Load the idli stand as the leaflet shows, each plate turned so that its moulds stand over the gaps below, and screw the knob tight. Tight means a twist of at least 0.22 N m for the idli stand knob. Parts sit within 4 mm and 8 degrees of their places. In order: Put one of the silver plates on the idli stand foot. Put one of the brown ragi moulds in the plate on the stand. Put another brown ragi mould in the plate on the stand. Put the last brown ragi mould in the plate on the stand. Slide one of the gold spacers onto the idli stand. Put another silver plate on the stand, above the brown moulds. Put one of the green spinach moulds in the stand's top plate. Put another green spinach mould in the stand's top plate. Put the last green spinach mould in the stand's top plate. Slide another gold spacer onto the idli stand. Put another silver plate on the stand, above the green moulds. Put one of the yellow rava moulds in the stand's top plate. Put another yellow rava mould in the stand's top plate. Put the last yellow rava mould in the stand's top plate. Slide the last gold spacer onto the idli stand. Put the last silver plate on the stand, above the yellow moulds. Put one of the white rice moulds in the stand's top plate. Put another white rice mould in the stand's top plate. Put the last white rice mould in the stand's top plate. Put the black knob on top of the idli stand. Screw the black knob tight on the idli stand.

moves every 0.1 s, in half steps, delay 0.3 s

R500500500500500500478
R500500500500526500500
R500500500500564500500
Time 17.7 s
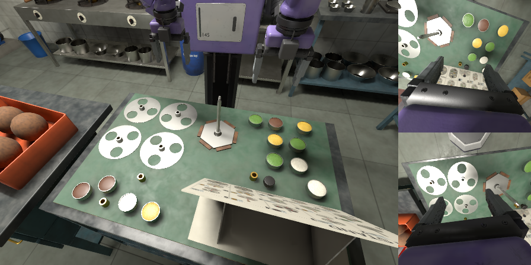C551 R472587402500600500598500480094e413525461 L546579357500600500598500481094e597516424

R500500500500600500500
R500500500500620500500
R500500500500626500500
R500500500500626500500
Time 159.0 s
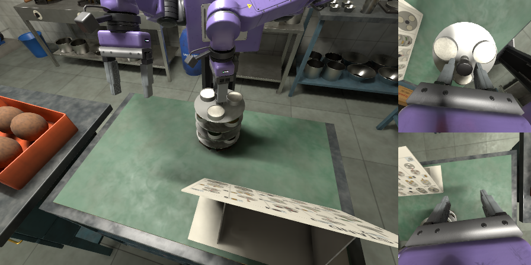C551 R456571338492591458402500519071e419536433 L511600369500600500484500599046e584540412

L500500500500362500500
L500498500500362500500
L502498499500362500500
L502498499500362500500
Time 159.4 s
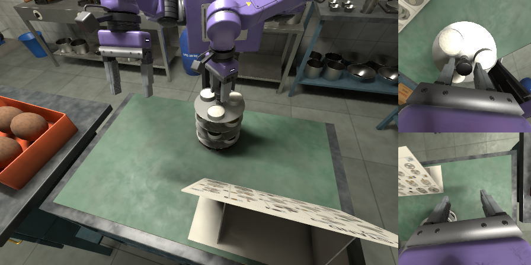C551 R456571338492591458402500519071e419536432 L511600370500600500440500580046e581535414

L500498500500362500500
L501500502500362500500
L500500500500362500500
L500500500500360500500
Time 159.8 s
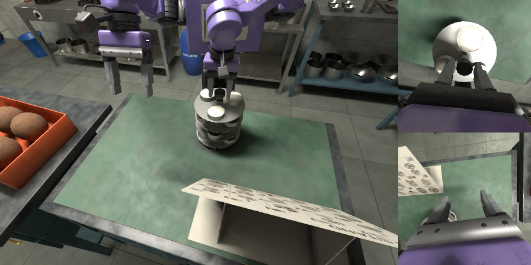C551 R456571338492591458402500519071e419536433 L511600369500600500401500513046e577529419

L500500500500360500500
L500498500500362500500
L500498500500362500500
L500498500500362500500e472492520
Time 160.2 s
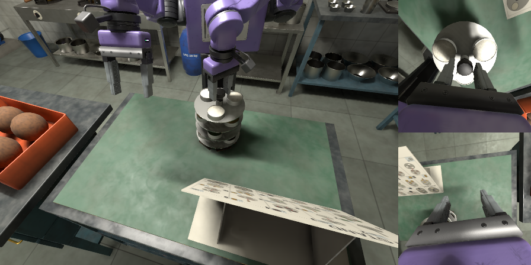C551 R456571338492591458402500519071e419536433 L511600369500600500422500438046e571523425

L500500500500362500500e488498507
L501500502502362499500e497500499
L503500501502362499500e499502498
L502500499500362500500e496500500
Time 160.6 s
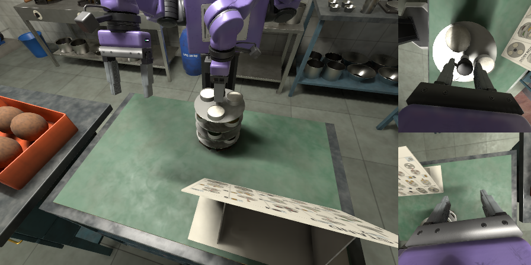C551 R456571338492591458402500519071e419536433 L511600369500600499491499400046e564520430

L500500500500362500500e500502500
L500500500500362500500e500500500
L500500500500360500500e502500499
L500500500500360500500e503500498
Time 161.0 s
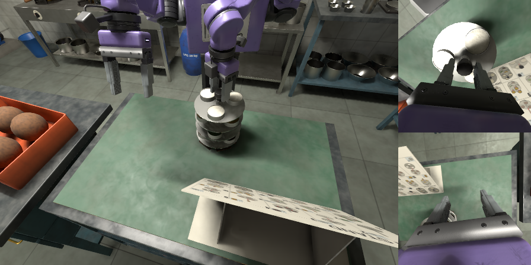C551 R456571338492591458402500519071e419536432 L511600370500600500565500424046e563521430

L500500500500360500500e500500500
L500500500500362500500e502500499
L500500500500362500500e499500503
L500500500500362500500e501500502
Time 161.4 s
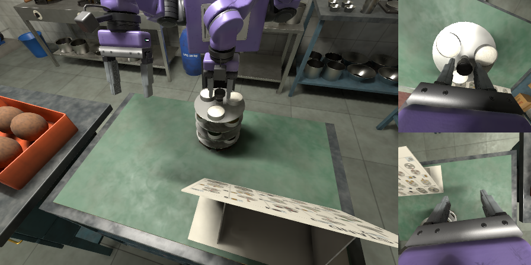C551 R456571338492591458402500519071e419535433 L511600369500600500600500494046e563521430

L501500502500362500500e501500502
L501500502500362500500e494496509
L500500500500384500500e492496510
L500500500500428500500
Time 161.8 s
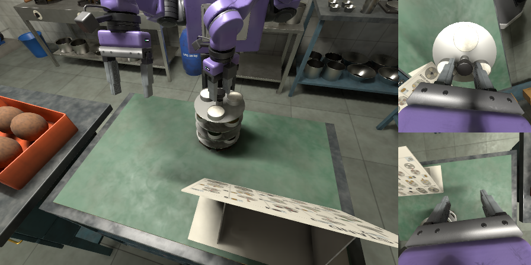C551 R456571338492591458402500519071e419536433 L511600369500600500574500568046e563521430

L500498500500468500500
hold
hold
L500500500
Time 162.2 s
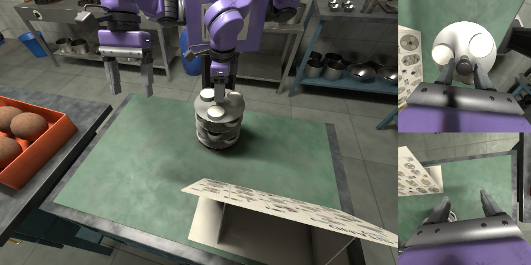C551 R456571338492591458402500519071e419535433 L511600369500600501514499599046e562520431

L500500500500500500460
L500500500500500500460
L500500500500500500460
L501500502498500501490
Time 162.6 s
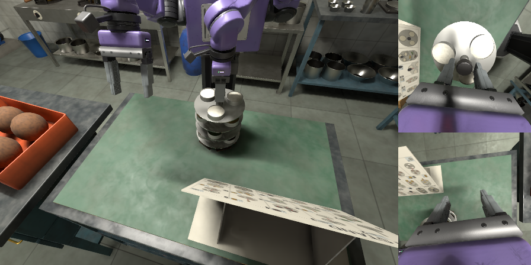C551 R456571338492591458402500519071e419536432 L511600369500600501511499599046e562520432

L501500502498508501490
L501500502500546500490
L501500502500588500500
L501500502500622500500e538514467
